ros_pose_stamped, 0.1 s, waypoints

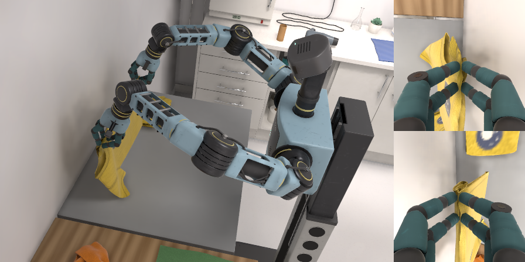R 647 -181 299, 40 0 -92, -92 -1 -40, 0, tips 19 -10 129, 19 7 128, -19 8 129, -19 -8 129. L 645 178 300, 40 0 -92, 92 1 40, 0, tips 18 10 129, 19 -6 128, -19 -8 128, -19 8 129. Base. Camera 274 1063 1152, 8 -76 -64, -98 -18 10
right_pose: {position: {x: 0.6465, y: -0.1813, z: 0.2992}, orientation: {x: -0.694, y: 0.690, z: -0.145, w: 0.146}}
right_gripper: {position: 0.0003}
right_thumb: {thumb_x: 0.0187, thumb_y: -0.0099, thumb_z: 0.1292}
right_index: {index_x: 0.0186, index_y: 0.0066, index_z: 0.1278}
right_middle: {middle_x: -0.0186, middle_y: 0.0079, middle_z: 0.1287}
right_ring: {ring_x: -0.0186, ring_y: -0.0076, ring_z: 0.1291}
left_pose: {position: {x: 0.6453, y: 0.1778, z: 0.2995}, orientation: {x: 0.690, y: 0.694, z: 0.144, w: 0.145}}
left_gripper: {position: 0.0000}
left_thumb: {thumb_x: 0.0183, thumb_y: 0.0099, thumb_z: 0.1291}
left_index: {index_x: 0.0186, index_y: -0.0062, index_z: 0.1279}
left_middle: {middle_x: -0.0186, middle_y: -0.0079, middle_z: 0.1284}
left_ring: {ring_x: -0.0186, ring_y: 0.0081, ring_z: 0.1288}
base: {forward: 0.0000, left: 0.0000, turn_left: 0.000}

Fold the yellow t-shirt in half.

right_pose: {position: {x: 0.6693, y: -0.1815, z: 0.3323}, orientation: {x: -0.692, y: 0.687, z: -0.157, w: 0.158}}
right_gripper: {position: 0.0000}
right_thumb: {thumb_x: 0.0187, thumb_y: 0.0162, thumb_z: 0.1131}
right_index: {index_x: 0.0186, index_y: -0.0280, index_z: 0.1001}
right_middle: {middle_x: -0.0186, middle_y: -0.0284, middle_z: 0.0998}
right_ring: {ring_x: -0.0186, ring_y: 0.0293, ring_z: 0.0998}
left_pose: {position: {x: 0.6674, y: 0.1777, z: 0.3326}, orientation: {x: 0.688, y: 0.691, z: 0.157, w: 0.157}}
left_thumb: {thumb_x: 0.0183, thumb_y: -0.0161, thumb_z: 0.1131}
left_index: {index_x: 0.0186, index_y: 0.0281, index_z: 0.1002}
left_middle: {middle_x: -0.0186, middle_y: 0.0277, middle_z: 0.0997}
left_ring: {ring_x: -0.0186, ring_y: -0.0280, ring_z: 0.0997}
base: {forward: 0.0009, left: 0.0001, turn_left: -0.001}
